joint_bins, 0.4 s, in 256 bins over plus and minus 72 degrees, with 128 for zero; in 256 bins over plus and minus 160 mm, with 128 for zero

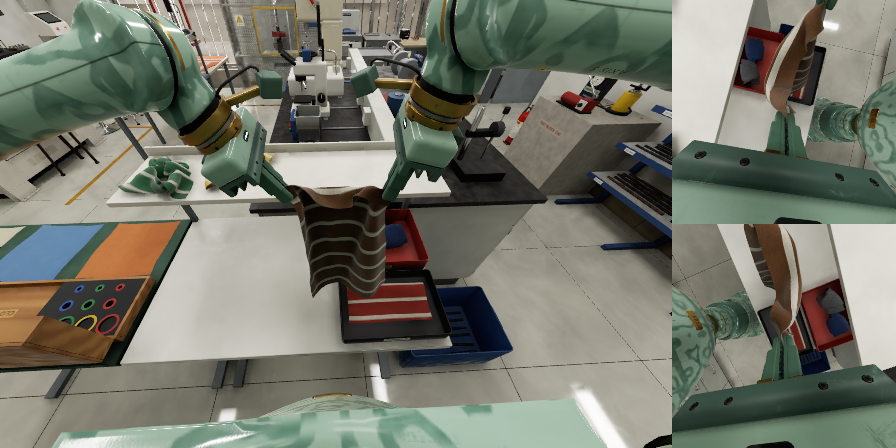R joints 116 39 -91 117 139 -99 26, 382 -104 462, 9 19 -98, 99 -14 7, 2. L joints 99 42 -78 118 126 -88 14, 398 66 450, 12 -46 -88, -99 -4 -12, 2. Torso joints 452. Base. Head -3 48. Camera 112 -4 688, 67 -3 -74, -5 -100 0

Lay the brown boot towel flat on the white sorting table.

122 128 131 130 124 130 119 3 141 128 123 126 146 111 134 0 128 128 128 128 128 128
